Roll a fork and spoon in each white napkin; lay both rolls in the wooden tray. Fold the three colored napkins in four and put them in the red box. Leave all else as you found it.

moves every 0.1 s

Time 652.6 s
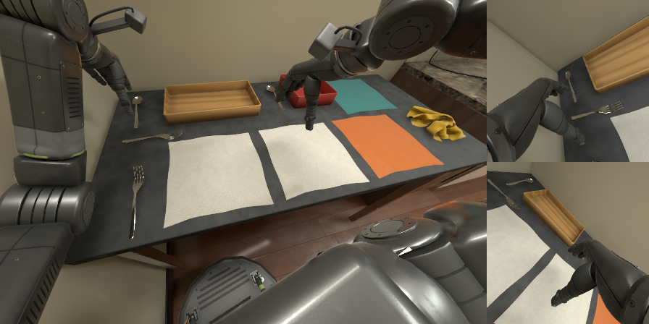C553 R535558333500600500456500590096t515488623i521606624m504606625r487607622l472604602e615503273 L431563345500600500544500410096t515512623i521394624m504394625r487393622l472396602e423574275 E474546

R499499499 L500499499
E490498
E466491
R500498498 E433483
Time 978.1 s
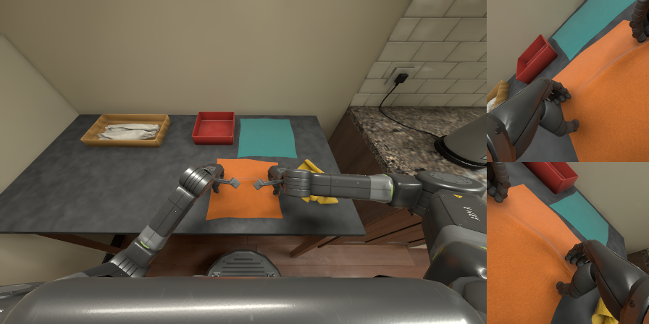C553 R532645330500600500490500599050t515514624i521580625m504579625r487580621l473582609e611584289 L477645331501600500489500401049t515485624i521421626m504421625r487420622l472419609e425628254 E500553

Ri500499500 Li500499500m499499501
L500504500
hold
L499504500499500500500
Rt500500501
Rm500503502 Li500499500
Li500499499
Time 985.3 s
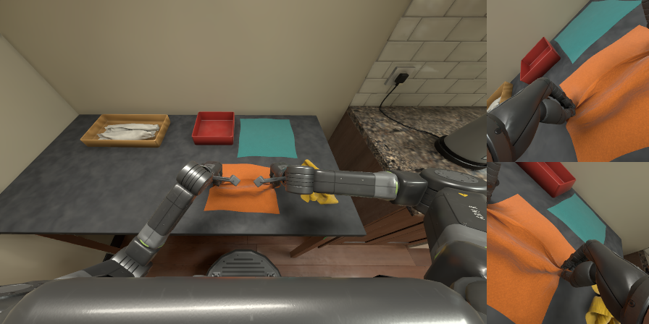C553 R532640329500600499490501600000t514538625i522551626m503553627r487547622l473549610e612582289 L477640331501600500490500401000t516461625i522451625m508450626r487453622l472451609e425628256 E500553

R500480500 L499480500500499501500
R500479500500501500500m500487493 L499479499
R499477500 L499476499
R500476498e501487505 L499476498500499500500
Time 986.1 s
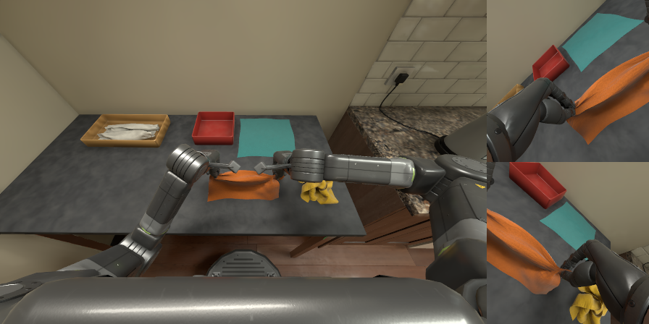C553 R532622328500600500493500600000t515538625i522551626m508553627r487547622l473549610e612574292 L476622329500600500492500400000t516461625i522451625m508450626r487453622l472451609e430626266 E500553

R500480495 L499480494
R500482494 L499482493e501495512
R500484492 L500484492e487488517
R500486491 L500486491e471480524
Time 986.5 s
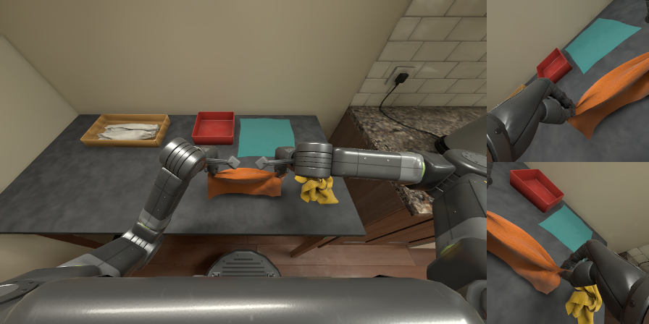C553 R532615326500600500493500600000t515538625i522551626m508553627r487547622l473549610e613571293 L476615327500600500492500400000t516461625i522451625m508450626r487453622l472451609e429623272 E500553

R500488491 L499487490e461471528
R499490491 L498490490e460468527
R499493494 L498493493e473476517
Le488489507
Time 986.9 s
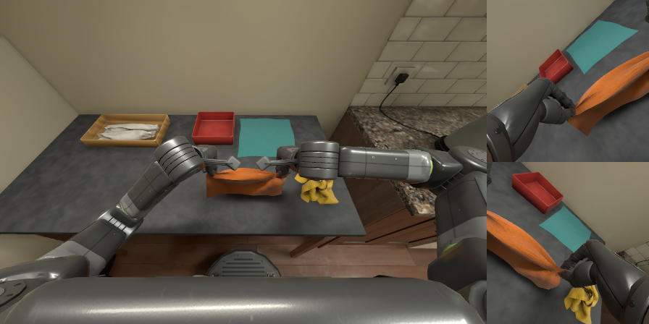C553 R532612323500600500493500600000t515538625i522551626m508553627r487547622l473549610e613570293 L476612324499600501493501400000t516461625i522451625m508450626r487453622l472451609e416612281 E500553

hold
hold
hold
hold
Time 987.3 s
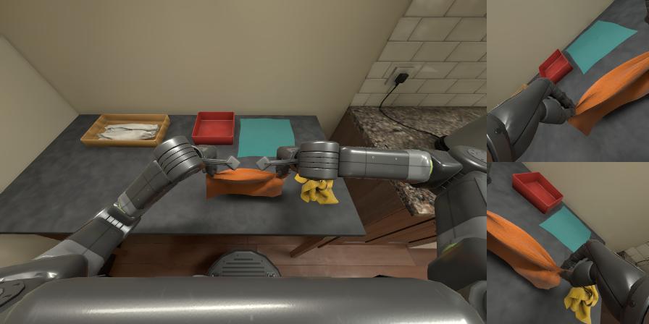C553 R532612323500600500493500600000t515538625i522551626m508553627r487547622l473549610e613570293 L476611323500600500493500400000t516461625i522451625m508450626r487453622l472451609e415612281 E500553

L499500499
hold
hold
hold
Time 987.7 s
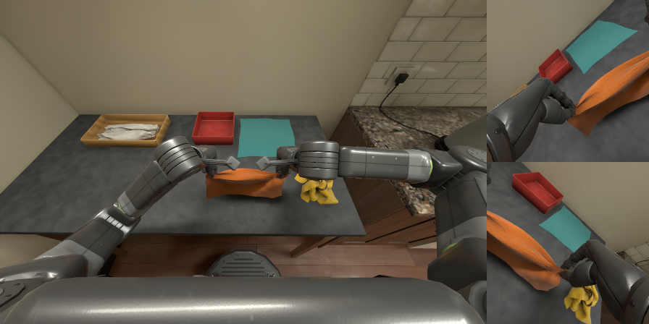C553 R532612323500600500493500600000t515538625i522551626m508553627r487547622l473549610e613570293 L476611323500600500493500400000t516461625i522451625m508450626r487453622l472451609e415612281 E500553

hold
hold
hold
hold
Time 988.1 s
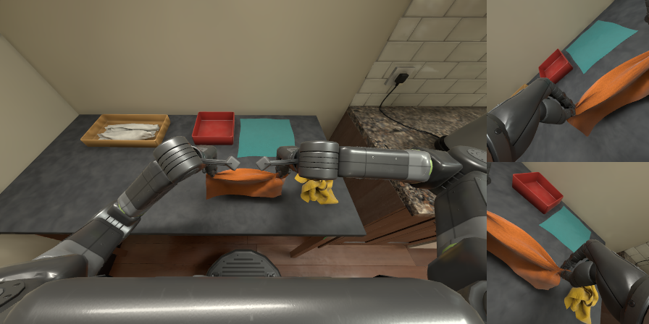C553 R532612323500600500493500600000t515538625i522551626m508553627r487547622l473549610e613570293 L476612323500600500493500400000t516461625i522451625m508450626r487453622l472451609e415612281 E500553

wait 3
R500502502 L499503502499500500500
R500506504499500500500 L499507504498500500500
R500510506498501500500 L500510506498500500500
R500510507497500500500 L500510507498500500500
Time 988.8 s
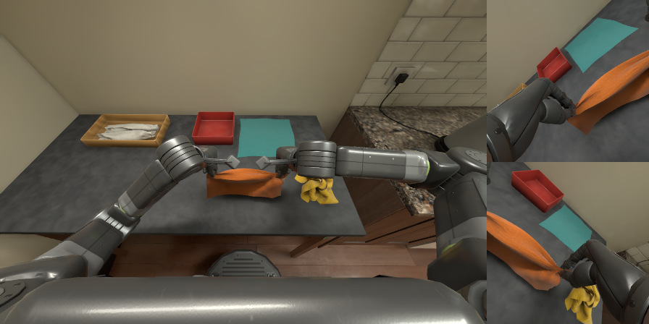C553 R532614324500600498493502600000t515538625i522551626m508553627r487547622l473549610e613571293 L476614325500600498492498400000t516461625i522451625m508450626r487453622l472451609e415612280 E500553

R500510508497500500500 L500511508497500500500
R500511508497500500500 L499511508497500500500
R499512509497500500500 L500511509497500500500
R499512510497500500500 L499511510497499500500
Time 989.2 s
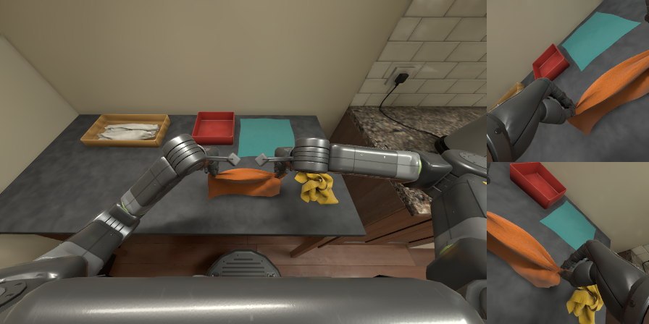C553 R532619328500600494493506600000t515538625i522551626m508553627r487547622l473549610e612572293 L476619328500600494492494400000t516461625i522451625m508449626r487453622l472451609e415613280 E500553

R500511511497500500500 L500512511497500500500
R500512512497500500500e498500502 L500513512497500500500
R500513513497500500500 L500514513497500500500
R500514514496500500500 L499514514497500500500
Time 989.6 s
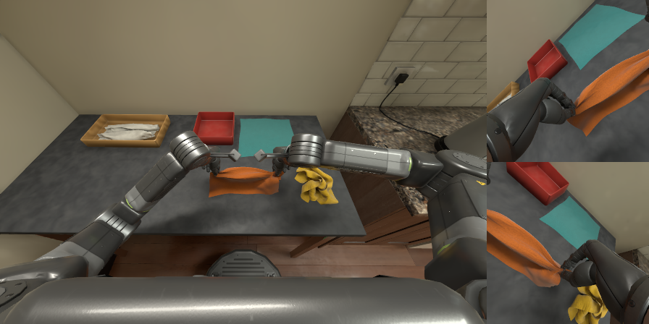C553 R532624333500599489493511599000t515538625i522551626m508553627r487547622l473549610e611573294 L476624333500599489493489401000t516461625i522451625m508449626r487453622l472451609e415613280 E500553

R500514515496500500500 L499514515496500500500
R500514515496500500500 L500513516496500499500
R500514515496500500500 L500514516496500500500
R500514515496500500500 L500514515496500500500
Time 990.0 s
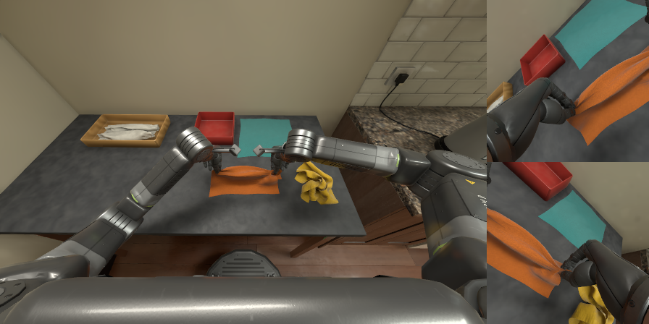C553 R532629338500599484493516599000t515538625i522551626m508553627r487547622l473549610e609575295 L476629338500599484492484402000t516461625i522451625m508449626r487453622l472451609e417613281 E500553

R500513515497500500500 L499514514496500500500
R500513515497500500500 L499513514497500500500
R500513514496500500500 L499513514497500500500
R500512514496500500500 L500512514497500500500
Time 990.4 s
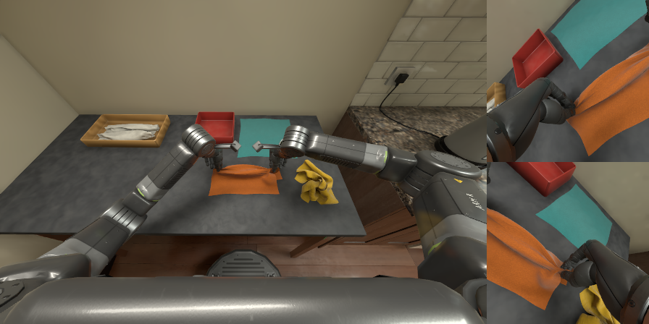C553 R532636344500598478493522597000t515539625i522551626m508553627r487547622l473549610e606577297 L476636345500598478492478403000t516461625i522451625m508449626r487453622l472451609e419612283 E500553

R500511513497500500500 L500511513497499500500
R500510513498500500500 L500510513497499500500
R500509512498500500500 L500509512497500500500
R500508511497500501500 L500508511498500500500
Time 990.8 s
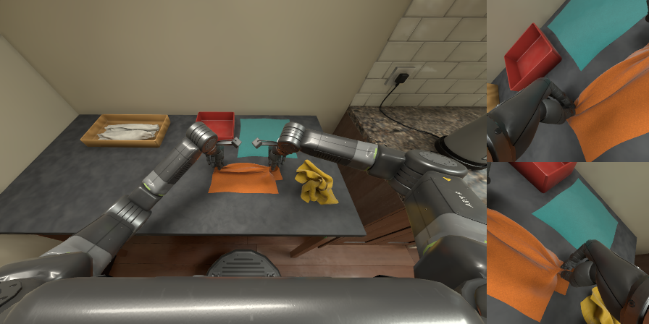C553 R532640350500597474493526596000t515539625i522551626m508553627r487547622l473549610e602578298 L476640350500596473493473404000t516461625i522451625m508449627r487453622l472451609e422611285 E500553

R500507510497500500500 L499507510498500500500
R500507510498500500500 L499507509498500500500
R499506510498500500500 L499507510498500500500
R500505509498500500500 L500506509498500500500
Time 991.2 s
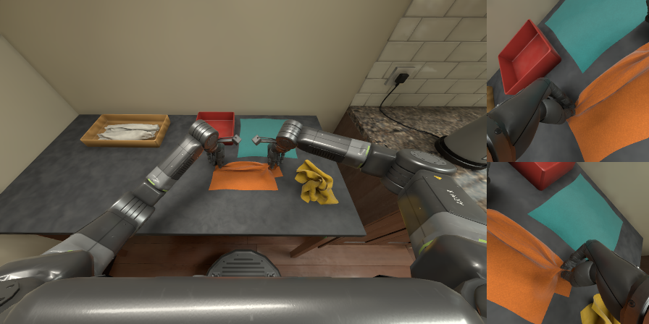C553 R532643353500596471493529595000t515539625i522551626m508553627r487547622l473549610e599579300 L476643354500596471493471405000t516461625i522451625m508449627r487453622l472451609e424610287 E500553

R500503505 L500503506
hold
hold
hold
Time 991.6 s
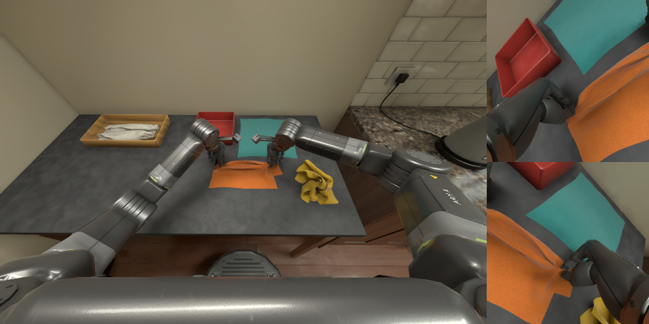C553 R532644355500595469493531595000t515539625i522551626m508553627r487547622l473549610e598580301 L476644356500595469493469405000t516461625i522451625m508449627r487453622l472451609e425610288 E500553

hold
R500496503e499495503 L499496502
R500494506 L499493505
R500493509 L500492509
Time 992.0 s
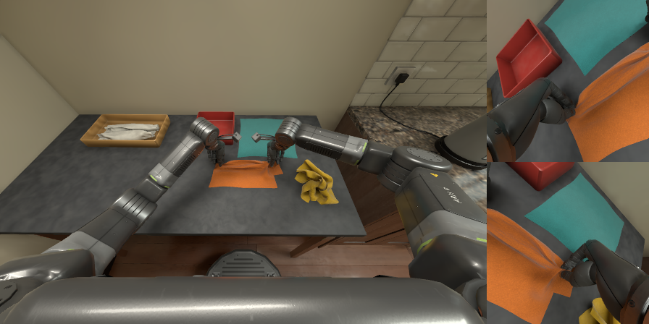C553 R532643356500595469493531595000t515539625i522551626m508553627r487547622l473549610e598578301 L476643357500595469493469405000t516461625i522451625m508449627r487453622l472451609e426609289 E500553

R500494510 L500494510
R500496513 L500497512
R500498514 L499498513
R500499515 L499499515
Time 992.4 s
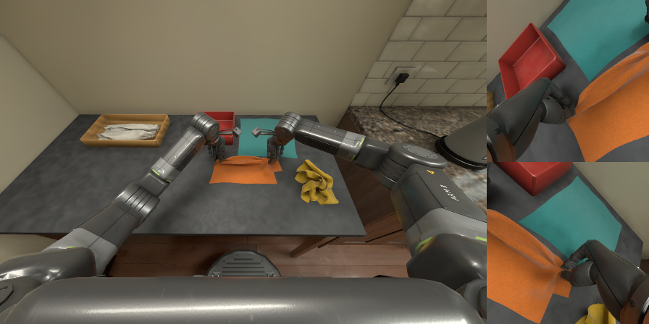C553 R532642361500595469493531595000t515539625i522551626m508553627r487547622l473549610e595578303 L476642362500595469493469405000t516461625i522451625m508449627r487453622l472451609e428607292 E500553

R499499515 L499500516
R500500515 L500500515
R500500514 L500500514
R500501512 L500500512
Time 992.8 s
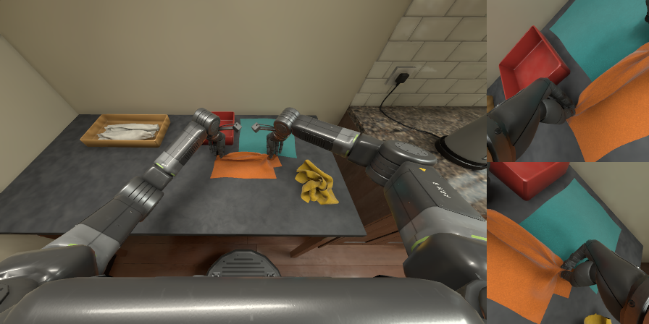C553 R532643368500595469493531595000t515539625i522551626m508553627r487547622l473549610e591578305 L476643368500595469493469405000t516461625i522450625m508449627r487453622l472451609e431604295 E500553

R500501510 L500500511
R500500506 L500500506
hold
hold
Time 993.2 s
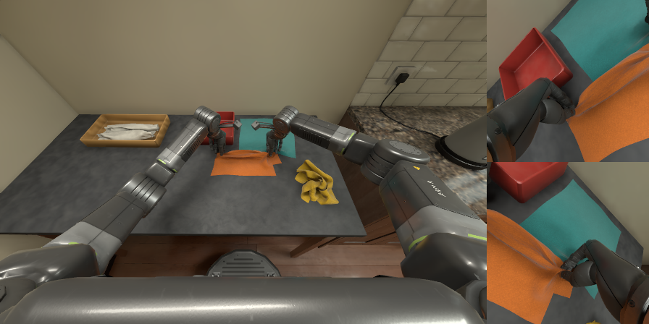C553 R532643370500595469493531595000t515539625i522551626m508553627r487547622l473549610e589578306 L476643371500595469493469405000t516461625i522451625m508449627r487453622l472451609e432603297 E500553

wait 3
R500498499
hold
hold
R500492497502500500500 L499493496502500500500
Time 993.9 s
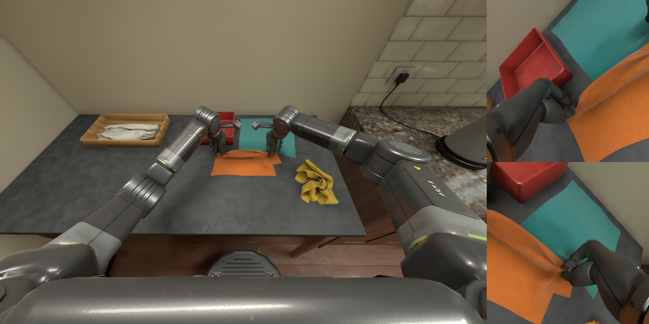C553 R532643370500595469493531595000t515539625i522551626m508553627r487547622l473549610e589578306 L476643371500595469493469405000t516461625i522451625m508449627r487453622l472451609e432603297 E500553

R500486494504500500500 L499486493504500500500
R500481492506500500500 L499481491506500500500
R500479491507500500500 L500479491506500500500
R500476491507500500500e514490496 L499477491507500500500
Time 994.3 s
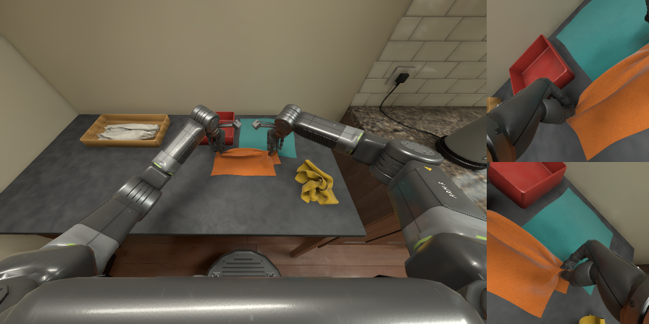C553 R532638369500597475493525597000t515539625i522551626m508553627r487547622l473549610e594576304 L476638369500597475493475403000t516461625i522451625m508449627r487453622l472451609e429604295 E500553

R500474491508500500500e514488496 L499474491509500500500e487500496
R500472490512500500500 L499472490512500500500e484501494
R499470489515500500500 L499470490515500500500
R500469489517500500500 L500470490517500500500
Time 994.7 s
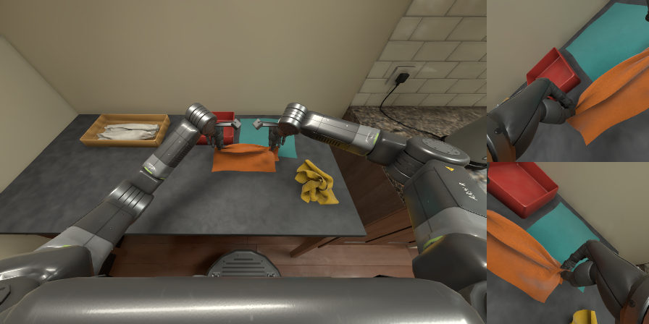C553 R532628366500599489493511599000t515538625i522551626m508553627r487547622l473549610e601572301 L476628366500599489493489401000t516461625i522451625m508449627r487453622l472451609e423605292 E500553

R500470491517500500500 L500471491517500500500
R500474494517500500500 L500474494517500500500
R500478497517500500500 L499478496516500500500
R500483500515500500500 L499483500515500500500
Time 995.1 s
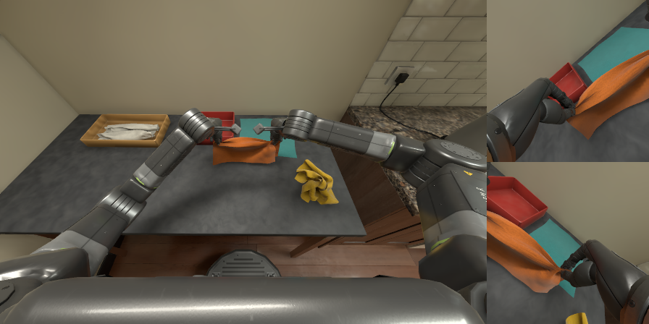C553 R532616365500599515493485599000t515538625i522551626m508553627r487547622l473549610e606571298 L476616365500599515493515401000t516461625i522451625m508449627r487453622l472451609e418606289 E500553

R499486501514500500500 L499486501514500500500
R500489503512500500500 L499488503513500500500
R500490503511500500500e502500498 L499490503511500500500
L500494502507500500500
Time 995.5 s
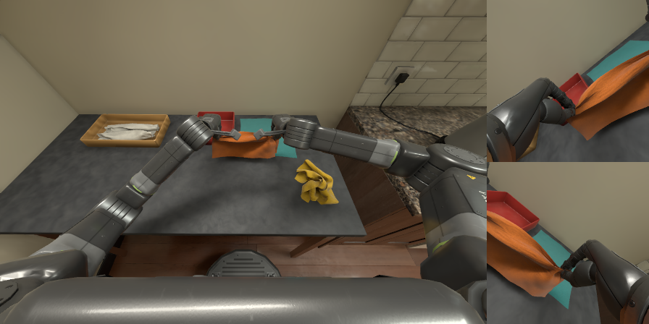C553 R532612366500595530493470595000t515538625i522551626m508553627r487547622l473549610e608572297 L476612366500595530493530405000t516461625i522451625m508449627r487453622l472451609e416608286 E500553

R500497500503500500500
hold
R500499499
hold
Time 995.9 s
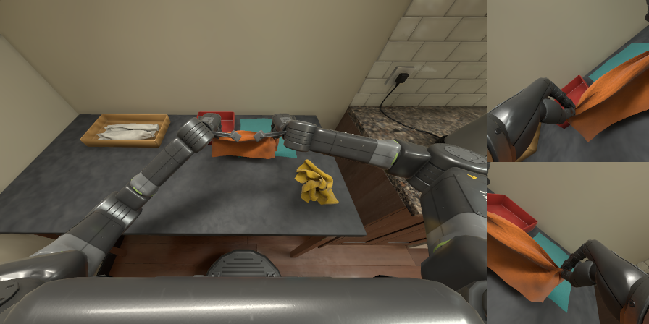C553 R532611367500594534493466594000t515538625i522551626m508553627r487547622l473549610e608572297 L476611367500594534493534406000t516461625i522451625m508449627r487453622l472451609e416608286 E500553

hold
hold
hold
hold
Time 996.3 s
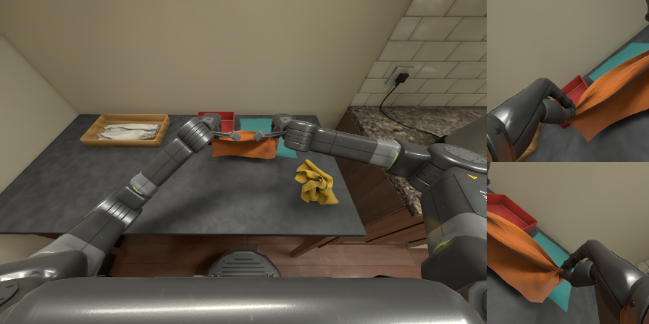C553 R532611367500594534493466594000t515538625i522551626m508553627r487547622l473549610e608572297 L476611367500594534493534406000t516461625i522451625m508449627r487453622l472451609e416608286 E500553

hold
hold
hold
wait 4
R500502496502500500500 L499502496502500500500
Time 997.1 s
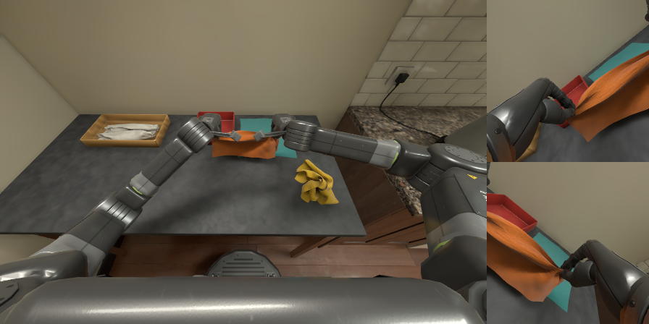C553 R532611367500594534493466594000t515538625i522551626m508553627r487547622l473549610e608572297 L476611367500594534493534406000t516461625i522451625m508449627r487453622l472451609e416608286 E500553

R500506493503500499500 L499506493503500500500
R500510490505500499500 L499509490505500500500
R500510489506500500500 L499510489505500500500
R500512487506500500500 L499512488506500500500
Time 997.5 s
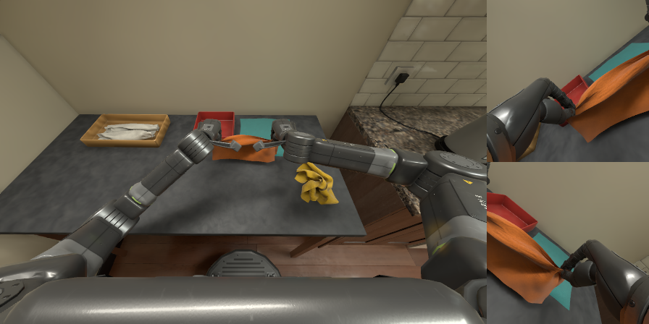C553 R532615364500591541493460591000t515538625i522551626m508553627r487547622l473549610e609575295 L476615364500592540493540409000t516461625i522451625m508449626r487453622l472451609e414611281 E500553

R500513486506500500500 L500513487507500500500
R500514486506500500500 L500515486507500500500
R500513487506500500500 L499514486506500500500
R500513488506500500500 L499513487505500500500
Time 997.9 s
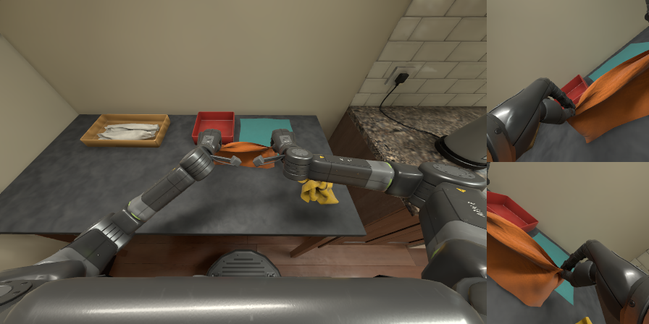C553 R532620359500588548493453588000t515538625i522551626m508553627r487547622l473549610e610581292 L476620359500588548493548412000t516461625i522452625m508449626r487453622l472451609e412615274 E500553

R499512488505500500500 L499512489505500500500
R499510489505500500500e501507495 L500510490505500500500
R500508491504500500500 L500508491504500500500
R500505494 L499504494
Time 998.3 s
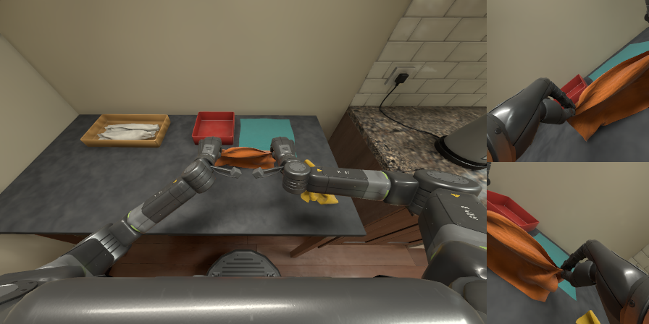C553 R532624356500585553493447585000t515538625i522550626m508553627r487547622l473549610e610584289 L476624356500585553493553415000t516461625i522452625m508449626r487453622l472451609e411618268 E500553

L499502497
hold
hold
hold
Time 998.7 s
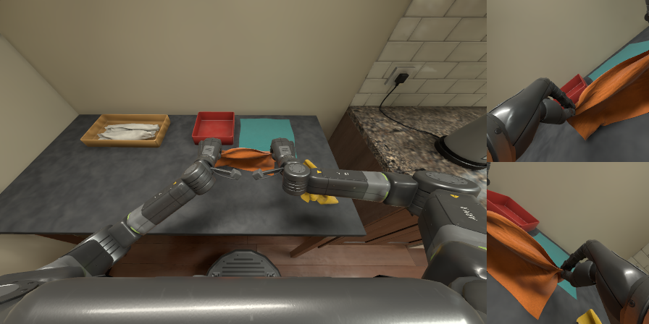C553 R532625355500585553493447585000t515538625i522550626m508553627r487547622l473549610e610585289 L476625355500585553493553415000t516461625i522452625m508449626r487453622l472451609e411618267 E500553

hold
hold
hold
hold
B499500500
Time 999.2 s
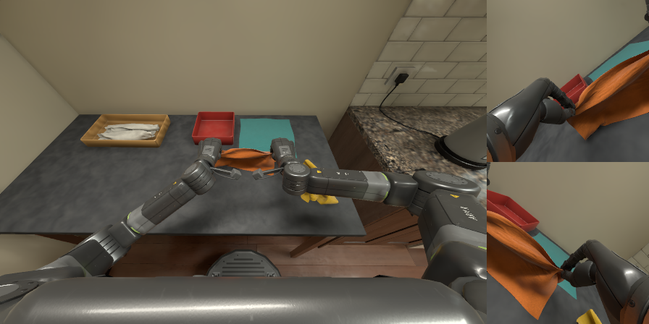C553 R532625355500585553493447585000t515538625i522550626m508553627r487547622l473549610e610585289 L476625356500585553493553415000t516461625i522452625m508449626r487453622l472451609e411618267 E500553

B491500500
B477500500
B463500500
B453500501
